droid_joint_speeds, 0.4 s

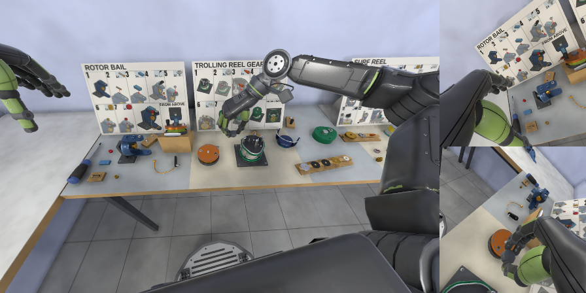R joints 105 51 -100 100 126 -63 -46, 443 -143 152, -1 0 -100, 3 100 0, 17, tips 15 31 124, 24 64 125, 6 63 124, -10 43 56, -22 42 51. L joints 106 59 -59 114 86 -106 52, 417 261 328, 0 0 -100, -100 0 0, 96, tips 15 12 123, 21 -106 124, 4 -106 125, -13 -107 122, -28 -104 102. Torso joints 330. Base. Camera 98 -17 495, 64 -14 -75, -22 -98 0

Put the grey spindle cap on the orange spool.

[-0.36, -0.76, 0.10, -0.69, 0.14, -0.27, -0.83, 0.97, 0.000, 0.000, 0.000, 0.000, 0.000, 0.000, 0.000, 0.000, 0.000, 0.000, 0.000, 0.000, 0.000, 0.000, 0.000, 0.00, 0.00, 0.00, 0.00, 0.00, 0.00, 0.00, 0.00, 0.000, 0.000, 0.000, 0.000, 0.000, 0.000, 0.000, 0.000, 0.000, 0.000, 0.000, 0.000, 0.000, 0.000, 0.000, 0.000, 0.000, 0.000, 0.000]
